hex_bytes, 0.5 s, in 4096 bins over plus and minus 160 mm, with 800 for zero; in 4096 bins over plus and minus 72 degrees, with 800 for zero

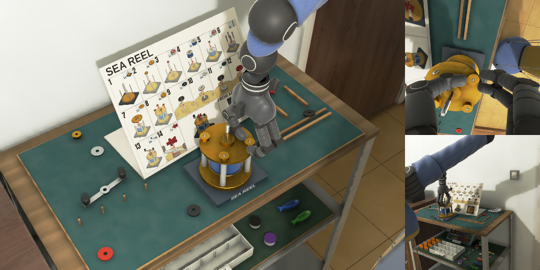R 117 905 845, 0 100 0, 67 0 -74, 22, tips 0 -23 158, 15 22 160, -15 21 160. Base. Camera 1039, 1 72 69, 100 -1 0

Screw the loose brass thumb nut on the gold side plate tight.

8068088127FE7FF7E2EB380083D8028007BD8008007BD800800800800
